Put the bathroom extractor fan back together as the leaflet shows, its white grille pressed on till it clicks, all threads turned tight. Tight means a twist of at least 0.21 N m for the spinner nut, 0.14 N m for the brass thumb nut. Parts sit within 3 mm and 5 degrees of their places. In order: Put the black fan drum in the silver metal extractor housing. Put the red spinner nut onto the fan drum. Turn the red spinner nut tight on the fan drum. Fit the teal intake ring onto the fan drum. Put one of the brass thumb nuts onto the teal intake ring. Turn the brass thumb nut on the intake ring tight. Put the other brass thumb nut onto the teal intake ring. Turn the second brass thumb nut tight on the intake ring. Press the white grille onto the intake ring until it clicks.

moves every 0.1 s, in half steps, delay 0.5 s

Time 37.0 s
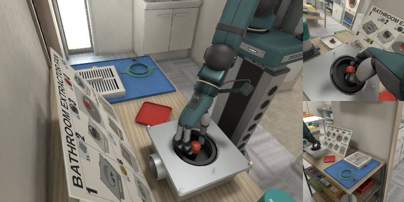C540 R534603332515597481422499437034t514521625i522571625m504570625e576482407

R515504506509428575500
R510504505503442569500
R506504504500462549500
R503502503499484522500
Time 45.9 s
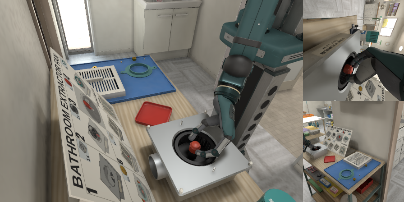C540 R536602332427566481532508406033t515522624i522570625m504571625e581483403

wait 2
Rt500510500i499491500m500495500
hold
R500500500501502496500t500504500i500496500m500495500
R498500501501506491500t500498500i500501500m500495500
R496500499502514480500t501501500i500498500m499500500
R495498498501526466500t501507499i500494499m500500499
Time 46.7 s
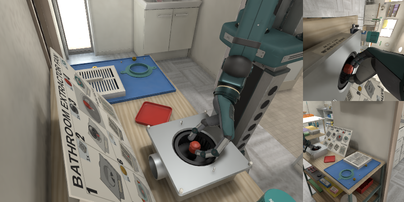C540 R535602332427566481532509406032t515523624i522570625m504571625e581483403

R492496496498546446500t502512497i500491498m500499499
R490496495494564432500t502514496i499490497m500497499
R488498496488578428500t503511497i499491497
R487498498482586430500t504509498i499492498m500499500
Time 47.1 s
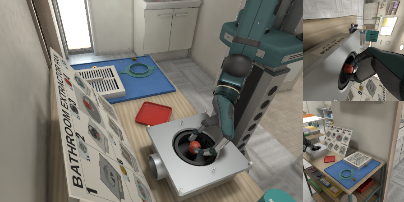C540 R535602332430569484530507405024t514526624i521567626m504564625e581483404

R487500500473590435500t505510498i499492498
R489500504465592440500t505512497i499491497
R490502508459590444500m500499499
R493504509454588448500
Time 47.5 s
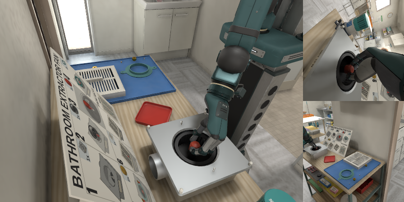C540 R535602332463593502492499400020t512529624i521565626m504563624e580482405

R495504510449582452500
R497502510451572458500t506513497
R498502505470542474500
R498500501
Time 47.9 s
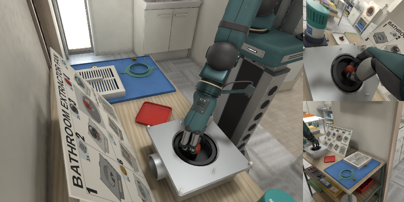C540 R534602332510599488430499429020t512529624i521565625m504563624e577482407

hold
R499498498498500501500
hold
hold
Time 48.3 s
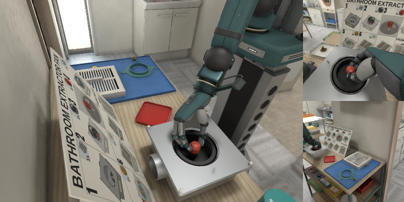C540 R534603333523581447404512477020t512528624i521564625m504564624e575483408

R499498496503496503500t505511497i500494498m500499500
R499498496506490506500t502504499i500498499
R500496494516476516500t500499500i500501500m500501500
R501496491528458526500t500497500i500504500m500504500
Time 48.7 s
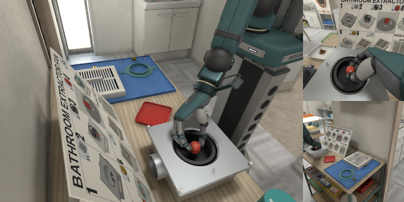C540 R534603333523580444403513479021t513528624i521564625m504563624e575483408

R504496488538436537500t500496500i500505500m500506500
R506496487544420548500m500503500
R507496489544412553500m500502500
R509498490541410556500t501499500m500502501
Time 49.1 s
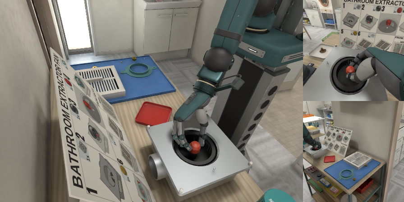C540 R534603333523583449404511474022t513527624i521564625m504563624e575483408

R513500494534408560500i500501500
R514500497525410565500t502500500m500502501
R513502502518414570500
R514502504511422575500i500501501
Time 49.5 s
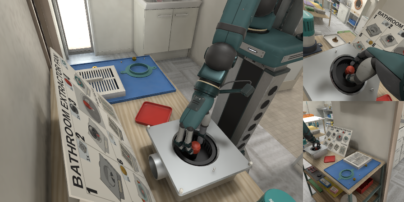C540 R534603332511598486428498431031t513523624i521569625m504568624e576482407

R513504506506434572500
R511504507502452561500
R504502505500474536500
hold
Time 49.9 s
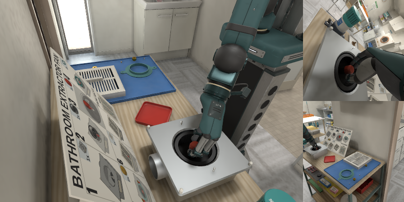C540 R534602331465594502489499401032t514522624i521570625m504570625e579482406

hold
R500500500500500500500
Rt500505500i500493500m500496501
hold
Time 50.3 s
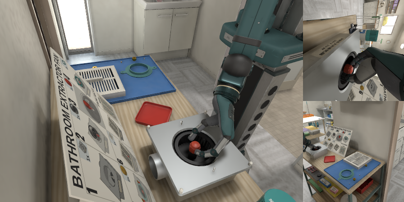C540 R536602332428567482531508405033t515522624i521571626m504570625e581483404

R499500498499502498500t500505500i500493499m500495500
R499500498501504496500t500505500i500498500m500494500
R498498501501506491500t500502499i500496499m500499499
R497498499500514481500t501507498i500494498m500499499
R495498498499526466500t501511497i500490497m500498499
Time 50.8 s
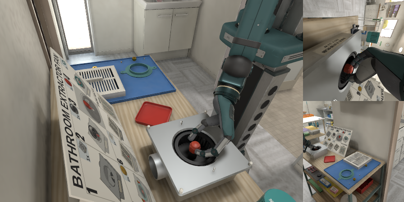C540 R535602332427566481533509406028t515525624i521568626m504569626e581483403

R492496496498546446500t502513497i499490497
R490496495495564432500i499490497
R488498496488578428500t504512497i499489497m500498499
R487500498480586431500t505512497
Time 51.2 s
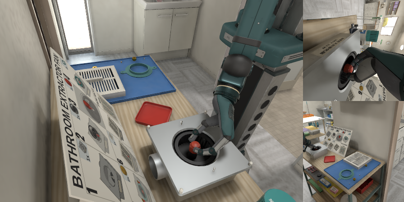C540 R535602332430570484530507405022t515527624i521566626m504564625e581483404

R488500502473590435500
R489502504466590440500
R492502507459590444500
R493502509454590448500t506513497m501500500
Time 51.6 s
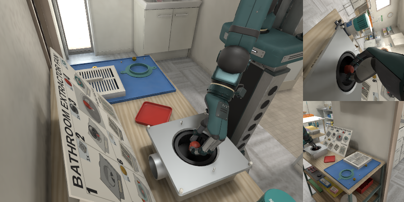C540 R535602332463593502492499400019t512528624i521565625m504562624e580482405

R495504510451582451500
R497504510452572459500
R499502504468542475500
R500500500t507514497i499491498m500498500
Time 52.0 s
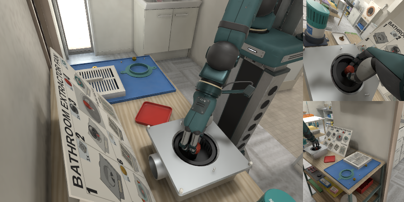C540 R534602332510599489430499429019t512528624i521564625m504561624e577483407

hold
hold
R501498497503496501500t506511498i500493498
R501498496506490506500t502504499i500498499m500499500
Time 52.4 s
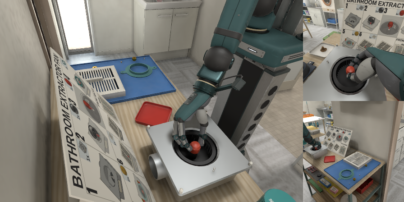C540 R534603333523582447404512476020t513528624i521563625m504563624e575483408

R502498493516476516500t499499500i500501500m500501500
R503496490527458524500t499497500i500503500m500504500
R504496488538438537500t499495500i500505500m500506500
R506498487544420548500t501495499i500508499m500506500
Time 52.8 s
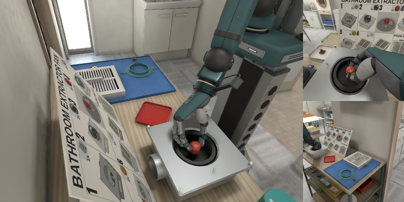C540 R534603333523580445403513478021t513527624i521563626m504563624e575483408

R509498489544412553500t502498500i500505500m500504501
R509498490541410556500t502501500i500502500
R513498494532410561500m500501501
R514500497525410565500m500501500
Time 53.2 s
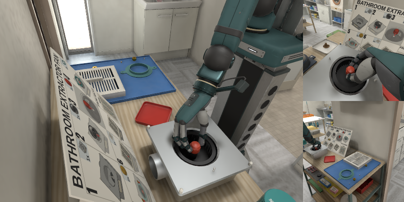C540 R534603332521591464410505457026t513524625i521566626m504565624e575482408

R513502502519414572500
R514504504511422575500
R513504506505436570500
R509504507502452561500
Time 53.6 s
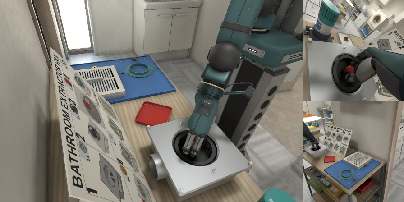C540 R534603331491600501456497410034t514522624i521571626m504570625e577483406

R504502505500474536500
R501500502500492513500
hold
hold
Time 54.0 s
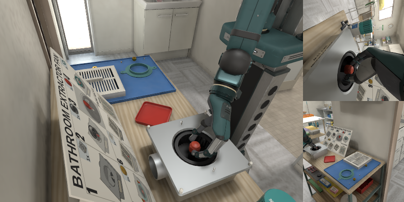C540 R535602332441580492517503402033t515523624i521571626m504571625e580482405

R499500498t500505500i500494500m500495500
R499500498501502497500
R500500500501504496500t500505500i500494500m500495500
R498500501499506492500t501500500i500494500m500495500
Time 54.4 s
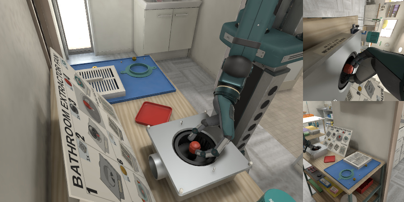C540 R536602332427565481533509406033t515523624i521571626m504571625e581484403

R497498499500514481500t500501500i500498500m500498500
R495498498501526466500t501506499i500496499
R490498497498546446500t501512497i499493497m500499499
R488498496495564432500t502515496i499491497m500498499
R488498496488576428500t503513497
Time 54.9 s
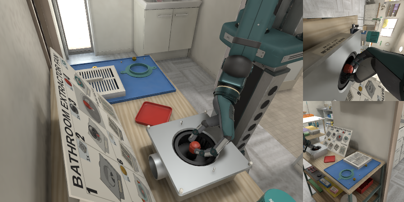C540 R535602332428567482532508406024t515526625i521566626m504566625e581483403

R487498498482586430500t504513497i500489497m500498499
R487500500473590435500t505513497
R489502504465592440500
R492502507459590444500
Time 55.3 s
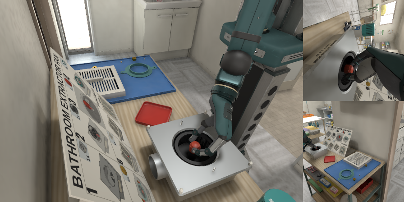C540 R535602332445584494512502401022t513527624i521565626m504564625e580482405

R494502508454588448500
R495504510452582453500t507513497m500499500
R497504510452570459500
R498502505468542475500
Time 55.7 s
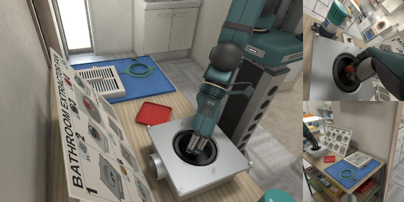C540 R534602332496600500451498413019t512528624i522564625m504562624e577483406

R498500501489514491500
R499498498
hold
Rt506511497i499494498
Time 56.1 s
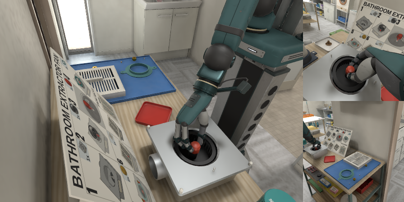C540 R534603333523589461408507462020t512528624i522564625m504563624e575483408

R501498496501496504500t502504499i500498499m500499500
R501498496506490506500t500499500i500501500m500501500
R502496493516476516500t500497500i500503500m500504500
R503496490527458524500t500496500i500505500m500506500
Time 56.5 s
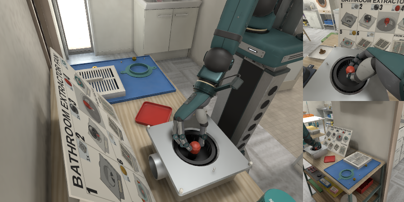C540 R534603333523580445403513479020t513528624i522563625m504563624e575483407

R504496488538438537500t501496500i500506500m500507501
R504496488544420548500t502498500m500504501
R507498489544412553500t502500500
R510498492541410556500
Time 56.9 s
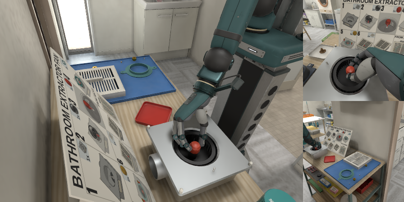C540 R534603333523582447404512476022t513526624i522564625m504563624e575483408

R513500495534410560500i499500500
R514500497525412565500
R513502502518416570500
R514502504511420575500
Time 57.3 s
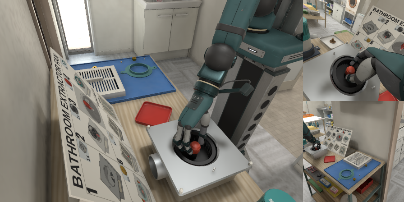C540 R534603332514597481422499437033t514522624i522570625m504570625e576483407

R512504504506434572500
R510504505502452561500
R504502505500474536500
hold
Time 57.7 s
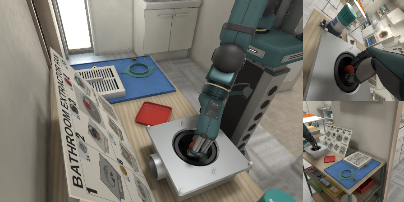C540 R534603332472596503481498402033t515522624i521571625m504570625e579482406

hold
R500500500500500500500
Rt500506500i500495500m500495500
hold
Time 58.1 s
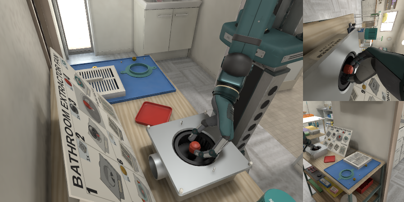C540 R536602332430570484529507405033t515522624i521571625m504570625e581483404

R500500500499502498500t500505500i500495500m500495500
R500500500501504496500t501500500i500495500m500495500
R497500499501506491500t501502500i500499500m500501500
R497498497502514480500t501507499i500497499m500500499
R495498498501526466500t501509498i500496499
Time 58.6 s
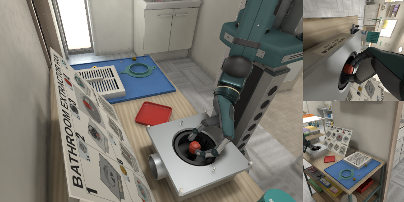C540 R536602332427566481533509406030t515524624i521570625m504569625e581484403

R492498496496544446500t501507498i500497499
R490498495494564432500
R487498494488578428500t503507499i500496499
R486498496482584430500t504508498m500499500
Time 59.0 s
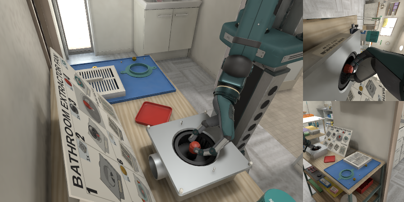C540 R535602332429568483531508405023t515526625i521565626m504564625e581483403

R488500502473588435500t504510498i500495499
R489502504466592440500t505511497i499494498
R490502508459592444500t505512497i499493498m500499500
R493502509454588448500t505513497m500498500
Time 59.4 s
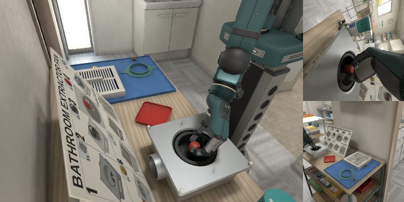C540 R535602332457590500499499400022t513528624i521566625m504564624e580482405

R495502510452582453500
R497504510452570459500
R498502505470542474500t505513497
R498500501489514491500
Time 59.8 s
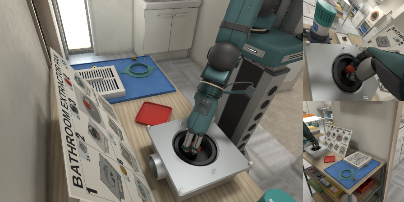C540 R534603332506600493436498423021t513528624i521565625m504563624e577483407

hold
hold
R499498498503496501500t504510497i500495498m500498499
R499498498506490506500t501504500i500498500m500499500
